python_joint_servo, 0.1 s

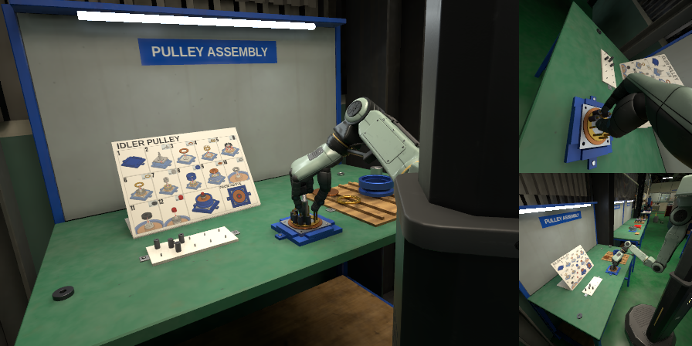R joints -28 -1 116 37 -94 -78, 387 304 74, 22 13 -97, -35 94 4, 6, tips 19 38 149, 21 73 150, 8 54 76, -13 52 67. Torso joints 736. Base. Camera -360 150 352, 91 34 -23, 33 -94 -7
arm.servo_j([-0.480, -0.009, 2.017, 0.653, -1.639, -1.355])
arm.gripper.move(0.006)
arm.move_thumb(0.019, 0.038, 0.149)
arm.move_index(0.021, 0.073, 0.150)
arm.move_middle(0.008, 0.054, 0.076)
arm.move_ring(-0.013, 0.052, 0.067)
torso.move(0.736)
base.move(0.000, 0.000, 0.000)

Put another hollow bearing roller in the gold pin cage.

arm.gripper.move(0.012)
arm.move_thumb(0.019, 0.035, 0.149)
arm.move_index(0.020, 0.078, 0.151)
arm.move_middle(0.008, 0.052, 0.085)
arm.move_ring(-0.013, 0.050, 0.073)
